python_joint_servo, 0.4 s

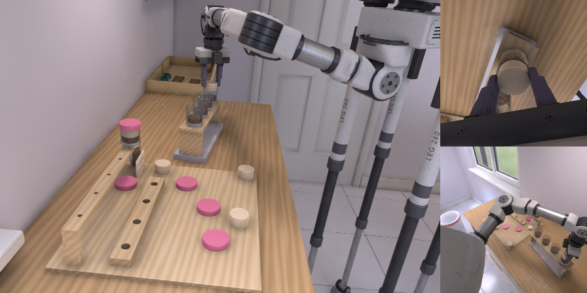R joints 14 107 90 95 73 88 -13, 479 -469 179, 0 0 -100, -99 10 0, 44. Torso joints 678. Base. Camera 1143 601 515, -51 -75 -42, -84 53 7
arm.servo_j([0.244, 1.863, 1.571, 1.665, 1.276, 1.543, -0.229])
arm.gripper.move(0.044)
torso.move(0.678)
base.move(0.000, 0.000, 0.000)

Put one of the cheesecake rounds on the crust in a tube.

arm.gripper.move(0.057)
